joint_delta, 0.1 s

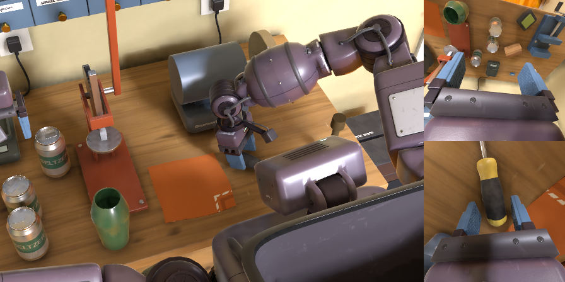R joints 110 42 -103 99 -74 77 -151, 577 -72 30, -22 -21 -95, -70 71 1, 54. L joints 130 109 -80 111 119 -113 35, 469 428 404, 0 0 -100, 0 100 0, 94. Torso joints 182. Camera -223 325 1099, 61 -24 -75, -34 -94 2

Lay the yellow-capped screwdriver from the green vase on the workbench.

R515512512509515518497510 L497498497500499503499500 T501
